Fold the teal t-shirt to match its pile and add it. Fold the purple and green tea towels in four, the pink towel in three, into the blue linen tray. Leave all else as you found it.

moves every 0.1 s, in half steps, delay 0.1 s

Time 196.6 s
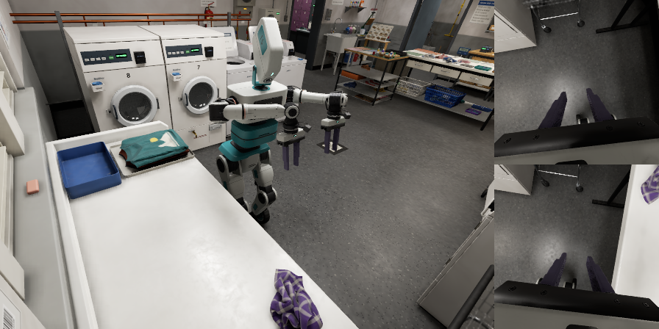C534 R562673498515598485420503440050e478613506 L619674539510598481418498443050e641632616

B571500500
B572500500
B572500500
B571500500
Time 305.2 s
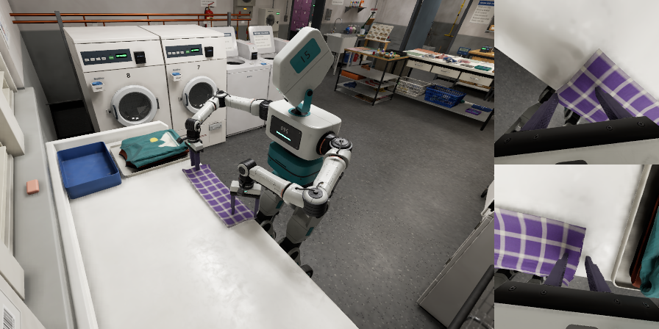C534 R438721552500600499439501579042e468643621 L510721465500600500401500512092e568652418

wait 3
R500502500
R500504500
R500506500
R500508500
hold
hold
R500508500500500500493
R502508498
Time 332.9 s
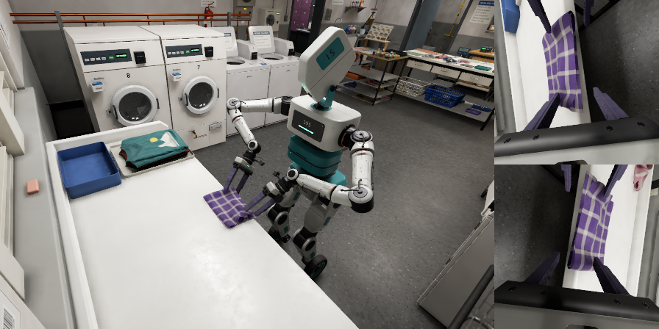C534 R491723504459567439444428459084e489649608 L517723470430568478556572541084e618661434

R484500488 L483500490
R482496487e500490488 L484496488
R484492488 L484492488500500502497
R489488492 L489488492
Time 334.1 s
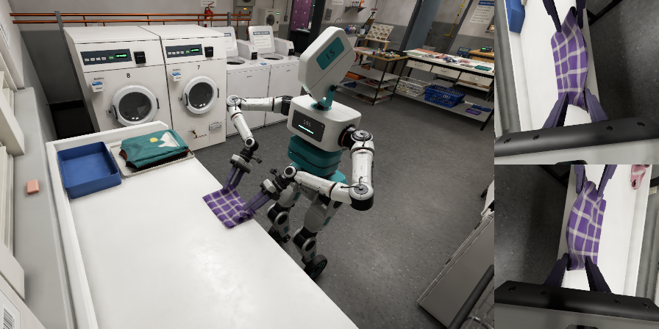C534 R487716501458568439444428459040e488644607 L512716467429567478555572541040e617657434

hold
hold
hold
R504506503500500500487 L502506502502500498486
R506508503500500500473 L504508503502500498473
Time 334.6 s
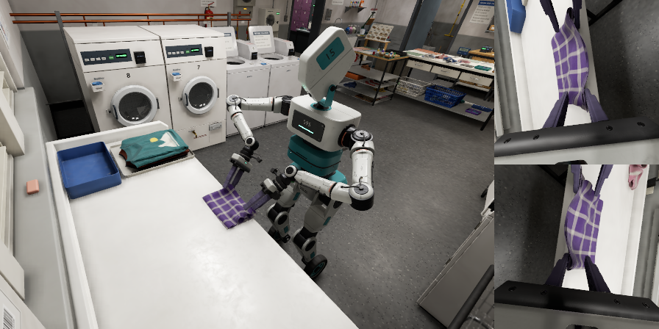C534 R488716502458567439444428459040e488644607 L513716467429567478555572541040e617657434

R506510503 L503508505
R504508503500498500472 L505510505500500500468
R505510505 L505510505
R505510505 L504508503e498498500
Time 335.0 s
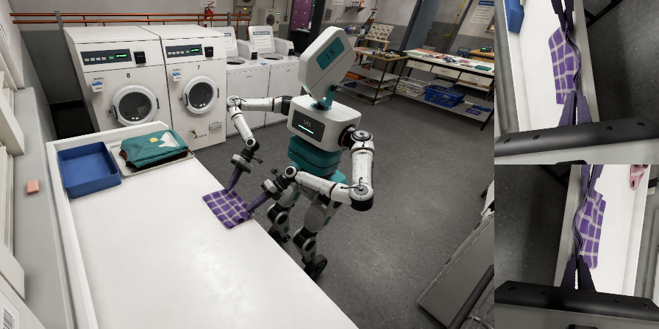C534 R489717502458567439444428459005e488645607 L514718468430568478556572542004e617658434

L502506502
hold
hold
hold
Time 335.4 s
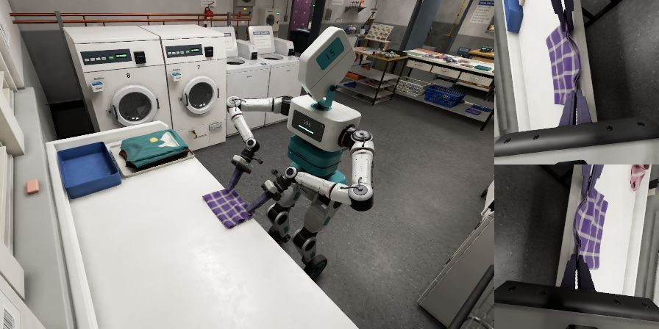C534 R489719503459567439444428459005e488646608 L514719469430567478556572542004e617658434

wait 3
R496490497 L497488495
R493474495e498474498 L495474493
R489458492 L491458491
R489446492 L487446490
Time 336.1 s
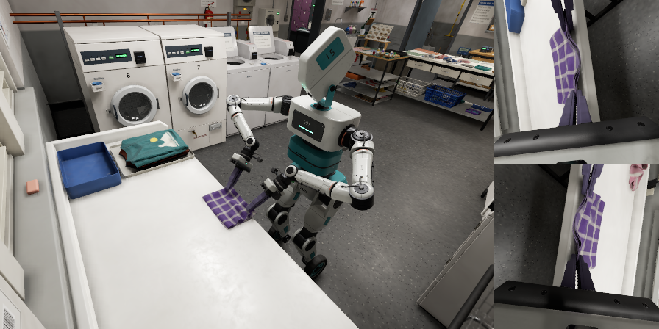C534 R488715502459567439444428459005e488644608 L514715468430568478556571542004e617657433

R487442492 L487442492
R487440490500502500500 L489440492
R487440490 L491440491
R491440493 L489440492
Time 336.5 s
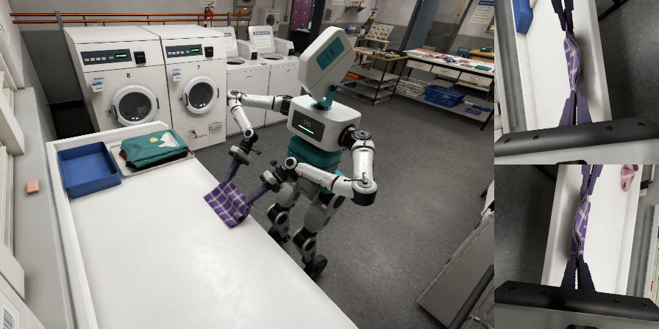C534 R486702500458568439444428459005e488636609 L511702466430568478556572542004e616650432

R491440495e504460503 L491440495e492464497
R493440495 L493440495e498462498
R497440495 L497440495
R500440498 L498442498
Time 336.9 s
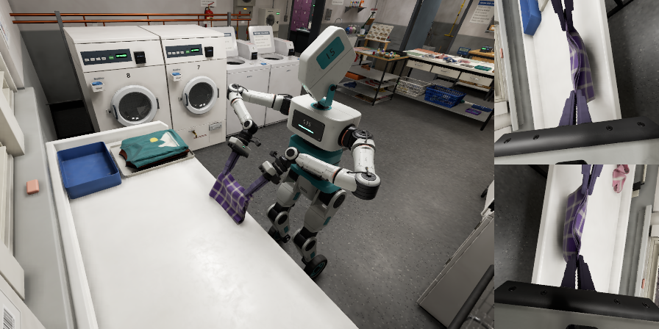C534 R484689499458568439444428459005e489628609 L509689464430568478556572542004e615643432

R502442502502500500500 L502442500
R502440502502500498500 L504440503500500498500
R504440503 L505440505
R505442505 L505440505
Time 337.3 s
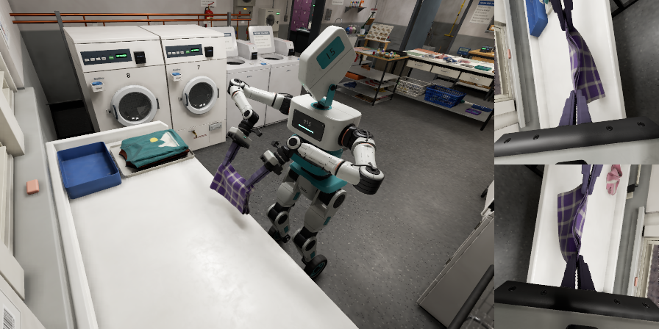C534 R484676499459568440443429458005e490621611 L510676465430568478557571542004e616637432

R509442507500500498500 L507442505502498498500
R511440508502500498500e513466508 L509442507
R511440508e515466506 L513440510500500498500e501464504
R513444508e513472508 L515442510e503462505
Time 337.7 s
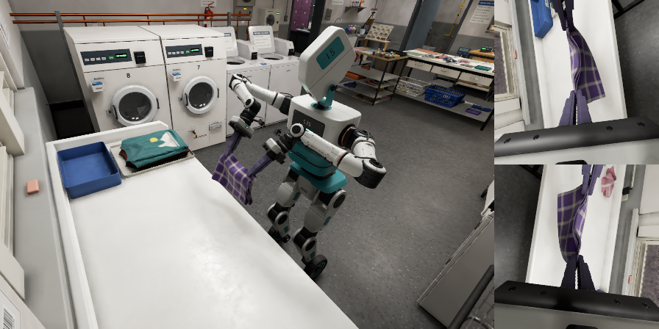C534 R486665501460569440443430458005e493615613 L511665466431569479557570543004e615630433

R513454510500500498500 L511452510
R509466507 L509468507
R504482503 L504484503
L502494500
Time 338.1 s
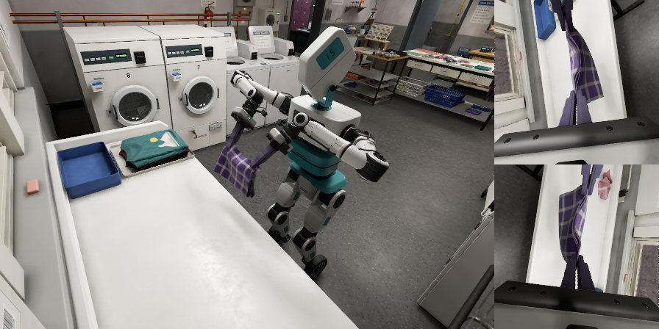C534 R489654502460570440442430457005e495610615 L514654468431569479557570543004e616624434

L500500500502500498500
hold
L500500498500500500500
hold
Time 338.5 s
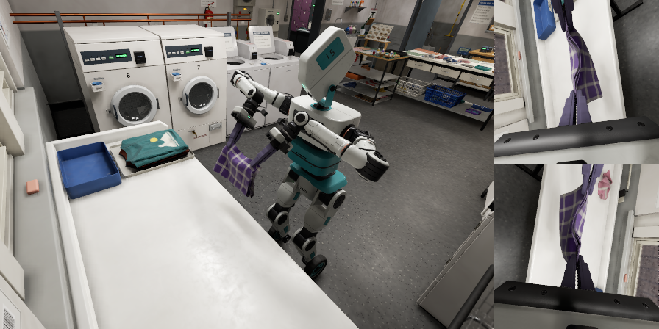C534 R489654502460570441442430457005e495610615 L514654468432570479558569543004e615624434

hold
hold
hold
hold
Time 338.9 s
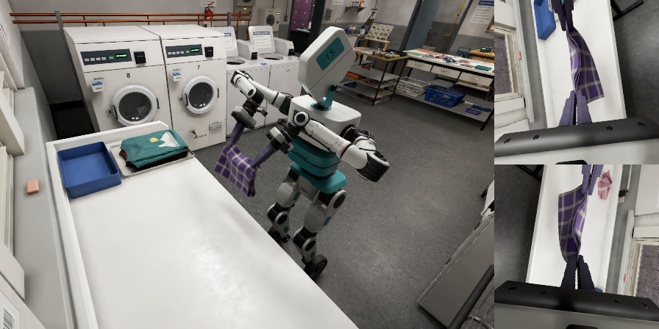C534 R489654502460570440442430457005e495610615 L514654468432570479558569543004e616624434

hold
hold
hold
hold
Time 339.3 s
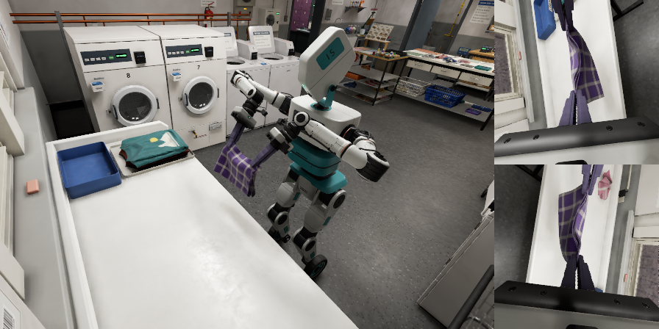C534 R489654502460570440442430457005e495610615 L514654468432570479558569543004e616624434

hold
hold
hold
hold
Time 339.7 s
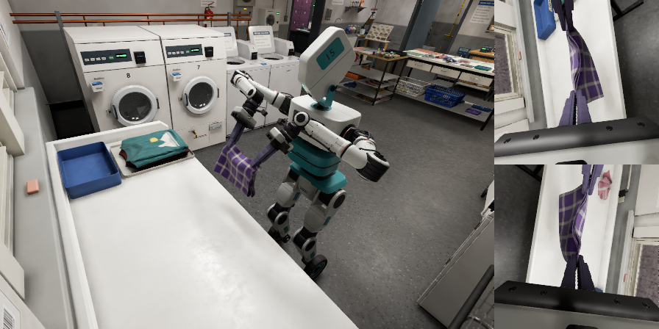C534 R489654502460570440442430457005e495610615 L514654468432570479558569543004e616624434

B500500496
B500500490
B500500482
B500500475
R500500502 L498500502 B500500468
